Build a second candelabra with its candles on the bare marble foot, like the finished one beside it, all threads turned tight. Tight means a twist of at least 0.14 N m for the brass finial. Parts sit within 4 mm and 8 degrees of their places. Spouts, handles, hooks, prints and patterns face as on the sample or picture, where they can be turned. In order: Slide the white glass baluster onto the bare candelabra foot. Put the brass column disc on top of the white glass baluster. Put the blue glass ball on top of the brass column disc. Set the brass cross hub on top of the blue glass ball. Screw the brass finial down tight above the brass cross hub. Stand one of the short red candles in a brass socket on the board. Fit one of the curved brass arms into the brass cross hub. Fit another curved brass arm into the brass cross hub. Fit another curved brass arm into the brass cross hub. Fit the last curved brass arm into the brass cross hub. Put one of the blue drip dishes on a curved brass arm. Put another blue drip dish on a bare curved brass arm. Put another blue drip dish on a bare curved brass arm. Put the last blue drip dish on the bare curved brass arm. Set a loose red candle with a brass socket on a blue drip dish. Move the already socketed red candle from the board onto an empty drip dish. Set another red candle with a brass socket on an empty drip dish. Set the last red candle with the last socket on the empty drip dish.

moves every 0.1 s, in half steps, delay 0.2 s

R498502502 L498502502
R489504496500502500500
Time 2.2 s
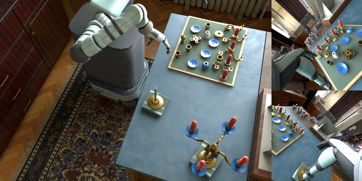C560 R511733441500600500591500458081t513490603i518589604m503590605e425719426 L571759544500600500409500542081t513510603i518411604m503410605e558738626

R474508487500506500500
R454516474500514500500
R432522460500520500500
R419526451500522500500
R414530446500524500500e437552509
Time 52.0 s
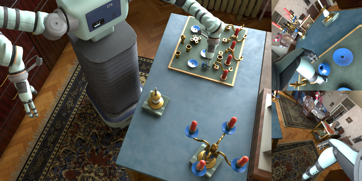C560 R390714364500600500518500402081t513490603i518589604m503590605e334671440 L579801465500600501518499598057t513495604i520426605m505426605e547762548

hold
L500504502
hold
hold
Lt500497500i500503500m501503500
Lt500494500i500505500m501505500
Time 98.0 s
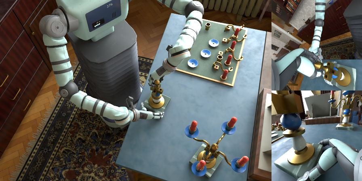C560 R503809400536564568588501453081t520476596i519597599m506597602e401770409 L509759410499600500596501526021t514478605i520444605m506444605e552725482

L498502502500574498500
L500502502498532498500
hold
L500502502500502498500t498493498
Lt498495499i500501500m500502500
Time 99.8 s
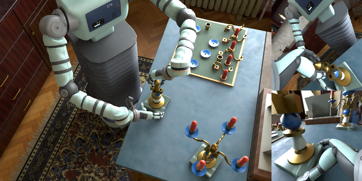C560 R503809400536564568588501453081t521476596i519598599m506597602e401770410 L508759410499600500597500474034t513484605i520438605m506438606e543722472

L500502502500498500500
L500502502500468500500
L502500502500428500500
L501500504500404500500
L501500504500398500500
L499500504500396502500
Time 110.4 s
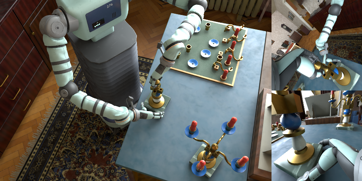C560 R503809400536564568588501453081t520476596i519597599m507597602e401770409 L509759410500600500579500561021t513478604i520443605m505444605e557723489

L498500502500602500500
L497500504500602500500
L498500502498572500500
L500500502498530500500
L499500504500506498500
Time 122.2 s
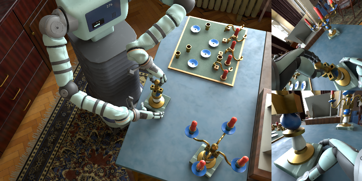C560 R503809400536564568588501453081t521476596i519597599m507597602e401770410 L508759410500600500414500550021t513477605i520444605m506443605e544700472

L500504502500604500500
L500504502500604502500
L500504502498604502500
L500504500498604502500
L500504500500604500500e509526520
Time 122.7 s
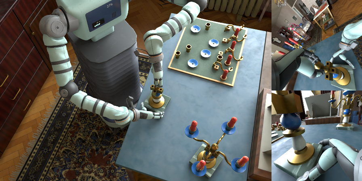C560 R503809400536564568588501453081t521476596i519597599m507597602e401770410 L508759411500600501493499600021t513477605i520443605m506443606e558714490

L500504500500602500500
L500504500500602502500
L500504500500604502500
L500504502500604502500t499493498i500504499
L498504502502604500500
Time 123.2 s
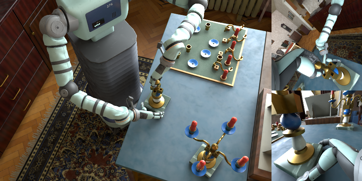C560 R503809400536564568588501453081t521476596i519597599m507597602e401770409 L509759410500600500579500561021t513477605i520443605m506443606e556721488

L498504502502604498500
L498504502500590500500
L500502502500550500500
L500502502500516498500
hold
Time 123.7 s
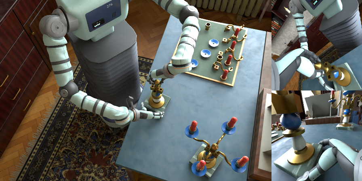C560 R503809400536564568588501453081t521476596i519597599m507597602e401770410 L508759410499600500597501477021t512478604i520444605m506444606e544721473

hold
Lt501495499i500501500m500503499
Lt500499500m500501500
Lt500501500i500499500m500499500
Lt500501500i500498500m500498500
Lt500502500i500497500m500498500
Lt500503500i500497500m500497500
Lt500505500i500496500m500495500
Lt501503500
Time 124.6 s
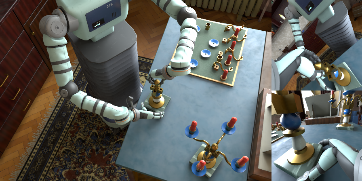C560 R503809400536564568588501453081t521476596i519597599m507597602e401770410 L509759410500600500597500474026t512480605i521442605m506442606e544721472

Li500497500
hold
L500502502500488500500i499499500
L500502502500448500500
L500502502500412500500
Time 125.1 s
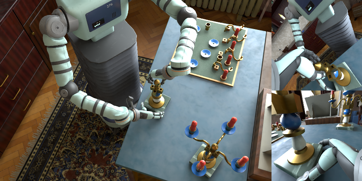C560 R503809400536564568588501453081t521476596i519597599m507597602e401770410 L509759410500600500597500476033t513483605i521438605m506437606e545721473

L502502502500398500500
L502502500498396502500
L500502500498396502500
L498502502500396502500
L498502502500398502500
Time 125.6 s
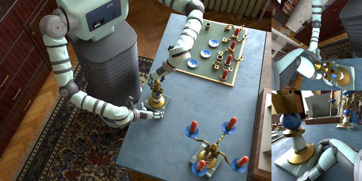C560 R503809400536564568588501453081t521476596i519597599m507597602e401770410 L509759410501600500583499556034t513484605i520438605m506437606e557720490

L498500500498398500500
L498500500500398500500
L498500500500398502500
L500502500498396500500
L500502498500396498500
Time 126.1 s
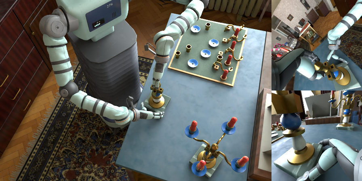C560 R503809400536564568588501453081t521476596i519597599m507597602e401770410 L508759411500600501500499600034t513484605i520438605m506437606e557711488

L498502498500396500500
L498502500500396498500
L500500502502396498500
L500500502502408498500
L500500500500448498500
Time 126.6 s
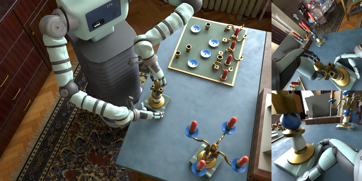C560 R503809400536564568588501453081t521476596i519597599m507597602e401770410 L508759410499600500417499556034t513484605i520438605m506437606e542698470

hold
hold
hold
hold
Lt500496500i500504500m500505500
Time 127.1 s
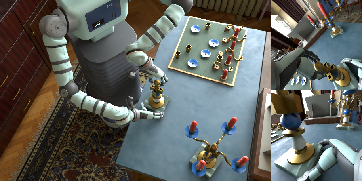C560 R503809400536564568588501453081t521476596i519597599m507597602e401770410 L509759410500600499403500526034t513484605i520438605m506437606e536693467

Lt500495500i500505500m500506500
Lt500495500m500506500
Lt500495500i500505500m500506499
Lt499500500i500505500m500506500
Lt500501500i500505500m500501500
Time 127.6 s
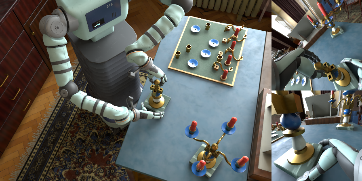C560 R503809400536564568588501453081t521476596i519597599m507597602e401770410 L508759410500600500403500526024t513479605i520443605m506443606e536693466

Lt500497499i500501500m499502499
Lt501491498i500501499m499503498
L498502502500512500500t500492498
L500502502500552500500t500494499m500503499
L500502502500586500500
L501502504500600500500i500503500m500504499
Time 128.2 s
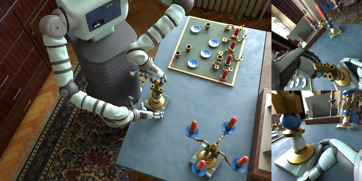C560 R503809400536564568588501453081t521476596i519597599m507597602e401770410 L508759410500600500410500543022t513478604i520444605m505444606e540696469

L501502504500602500500t501494499m500505499
L500502502500602502500
L500502502500604502500t500494499m500505498
L500502502500604500500i499503499
L500502502500604500500t499494499
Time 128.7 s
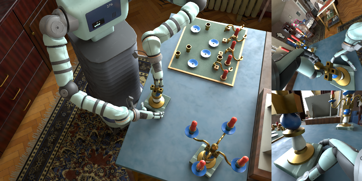C560 R503809400536564568588501453081t521476596i519597599m507597602e401770410 L508759410500600501484499599021t514478604i520444606m505444606e557711487

L500502502500602502500e510528522
L500502500500602502500
L500502500500604502500
L500500502502604502500
L498500502502602502500
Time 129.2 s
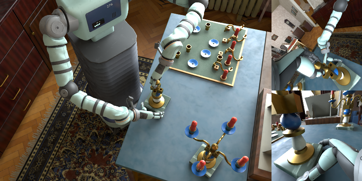C560 R503809400536564568588501453081t521476596i519597599m507597602e401770409 L509759411501600500573499568021t513478605i520444605m505444606e558719490

L498500500502602502500
L498500502500604500500
L498500502500592500500
L498500500500552500500
hold
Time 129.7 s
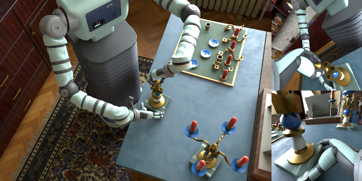C560 R503809400536564568588501453081t521476596i519597599m507597602e401770410 L509759411499600500598501481021t513478605i520444605m505444606e546721474

hold
L498500502t499496499m500504499
hold
Lm500503499
L498500502t499495499i500502500
L498498502
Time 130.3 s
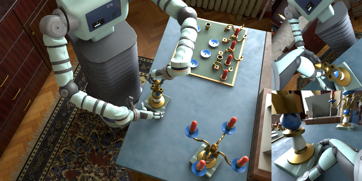C560 R503809400536564568588501453081t521476596i519597599m507597602e401770410 L508759411500600500597500474022t513479605i520445605m505444606e544720472

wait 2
Lt499496499m500502499
Lt500499500i500501500m500501500
Lt500501500i500499500m500499500
Lt500501500i500498500m500498500
Lt500502500i500497500m500497500
Lt500502500i500497500m500497500
Lt500505500i500494500m500494500
Lt500503500
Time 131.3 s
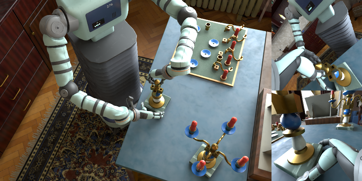C560 R503809400536564568588501453081t521476596i519597599m507597602e401770410 L508759411500600500597500474027t513481605i520442606m505442606e544720472

Lm500497500
hold
Lt500499500
hold
L498502502500488500500
L498502502500448500500
